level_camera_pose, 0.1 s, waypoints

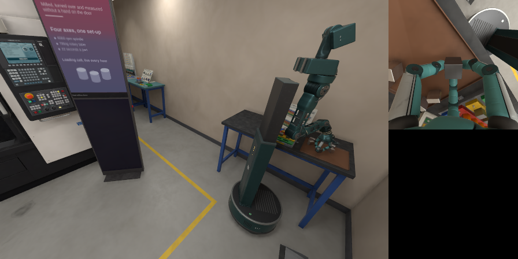R 1111 707 964, 0 100 0, -91 0 42, 30, tips 0 -26 152, 22 13 152, -16 9 150. Base. Camera 775, 2 50 87, 100 -4 0
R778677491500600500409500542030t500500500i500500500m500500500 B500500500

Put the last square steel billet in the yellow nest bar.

R768670503501600500406501533015t500522489i473483483m520488488
